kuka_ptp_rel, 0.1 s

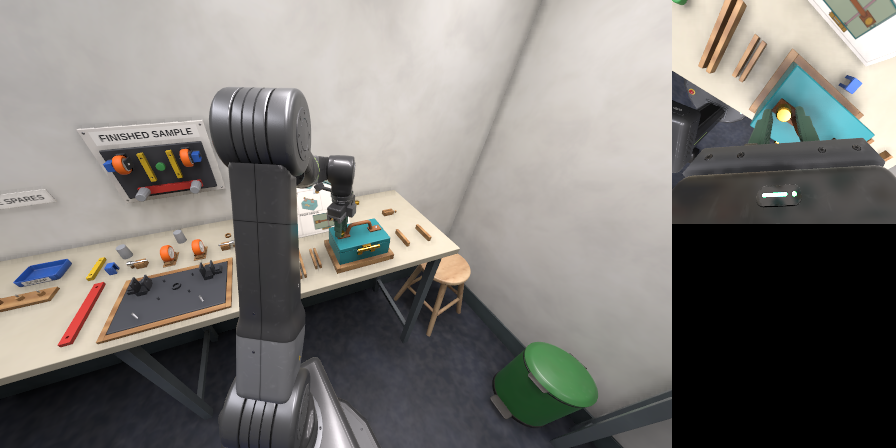R joints 37 32 81 0 68 110, 422 -349 123, 0 0 -100, 55 -83 0, 33. Torso joints 408. Base. Camera -93 -43 613, 69 -38 -61, -48 -87 0

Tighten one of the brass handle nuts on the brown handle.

PTP_REL {A1 -0.10, A2 0.07, A3 0.02, A4 -0.01, A5 -0.05, A6 -10.37}
GRIP(37.9)
